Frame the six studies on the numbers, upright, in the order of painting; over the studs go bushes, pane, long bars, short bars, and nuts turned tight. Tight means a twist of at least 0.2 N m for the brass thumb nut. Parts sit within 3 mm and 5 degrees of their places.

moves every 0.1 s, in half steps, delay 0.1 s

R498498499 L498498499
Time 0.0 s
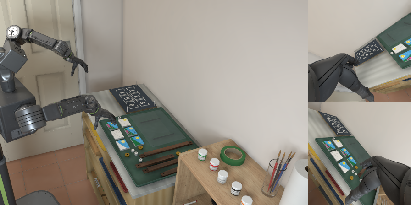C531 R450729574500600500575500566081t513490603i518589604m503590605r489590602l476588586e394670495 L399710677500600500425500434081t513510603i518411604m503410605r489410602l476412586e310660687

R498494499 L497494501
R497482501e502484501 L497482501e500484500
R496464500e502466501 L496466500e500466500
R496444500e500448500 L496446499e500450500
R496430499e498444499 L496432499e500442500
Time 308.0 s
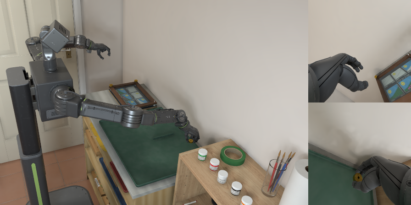C531 R565765600500600501599500512018t513523604i520553606m505554605r492536547l482535543e483698554 L429706739536591523422542453033t513484604i520438606m505438605r492466556l482467550e319688722

B500550501
B500557501
B500562500
B500565501
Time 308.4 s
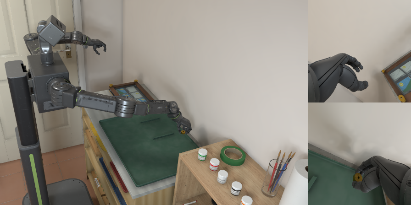C531 R556765618500600500599500512018t513523604i520553606m505554605r492536547l482535543e476698569 L419707758536591523423542453033t513484604i520438606m505438605r492466556l482467550e312688736

B500567501
B500566501
B500563500
B499557501
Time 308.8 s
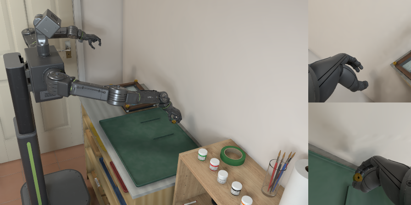C531 R542764646500600500599500512018t513523604i520553606m505554605r492536547l482535543e461698599 L405707786536591522423542453033t513484604i520438606m505438605r492466556l482467550e296688766

B499551501
B500542501
B500533500
L502498494500500500500 B500522500
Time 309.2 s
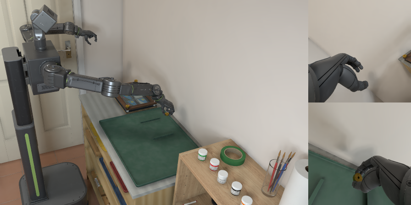C531 R534764663500600500599500513018t513523604i520553606m505554605r492536547l482535543e453698616 L396707802536591522423542452033t513484604i520438606m505438605r492466556l482467550e288688782

B500512500
hold
hold
hold
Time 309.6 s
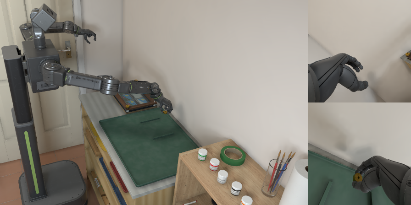C531 R533765665500600500599500513018t513523604i520553606m505554605r492536547l482535543e452698618 L396707804536591522423542452033t513484604i520438606m505438605r492466556l482467550e287688785

hold
hold
R495498509500498500500
R491498518500496500500
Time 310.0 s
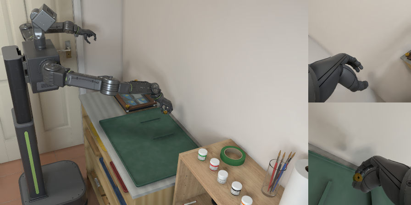C531 R533764665500600500599500513018t513523604i520553606m505554605r492536547l482535543e452698618 L395707804536591522423542452033t513484604i520438606m505438605r492466556l482467550e287688785

R481498549500490500500
R469498580500482500500
R457498616500476500500 L499498497
R449498639500470500500e501506571
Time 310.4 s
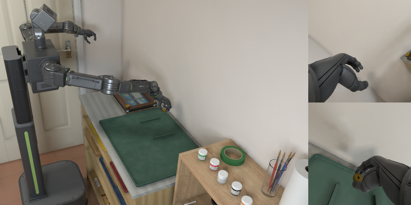C531 R529765676500600500598500520018t513523604i520553606m505554605r492536547l482535543e452698623 L396707804536591522423542452033t513484604i520438606m505438605r492466556l482467550e287688785

R446498653500468500500e498504589
R445498655500466500500
R448500647502468501500
R452506630502472501500
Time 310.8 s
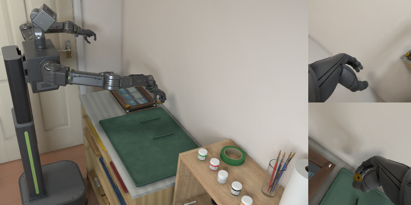C531 R521765700500600499593501537018t513523604i520553606m505554605r492536547l482535543e451699637 L396707804536591522423542452033t513484604i520438606m505438605r492466556l482467550e287688785

R463516595503480499500t500511497m500495498
R474526561501486498500
R485522528
hold
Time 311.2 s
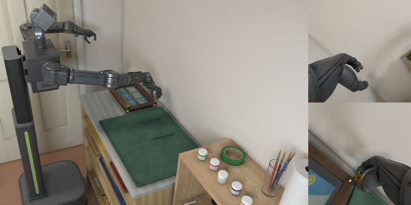C531 R516768713500600500589500546018t512523604i520553606m505554605r492536547l482535543e449703646 L396707804536591522423542452033t513484604i520438606m505438605r492466556l482467550e287688785

R496504500
hold
hold
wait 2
R500498496
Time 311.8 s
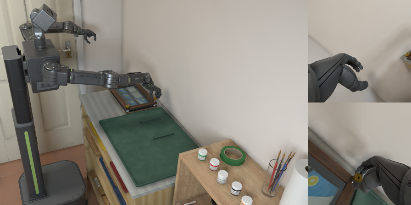C531 R516769713500600500589500546018t512523604i520553606m505554605r492536547l482535543e448703647 L396707804536591522423542452033t513484604i520438606m505438605r492466556l482467550e287688785

R500498494
hold
hold
hold
hold
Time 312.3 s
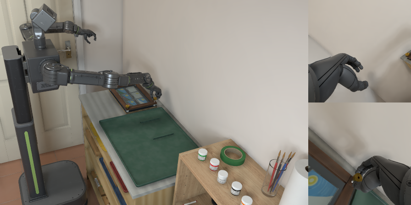C531 R516769713500600500589500546018t512523604i520553606m505554605r492536547l482535543e448703647 L396707804536591522423542452033t513484604i520438606m505438605r492466556l482467550e287688785

R495500496
R496502494
R494504493i499493497
R494504493
R495508496
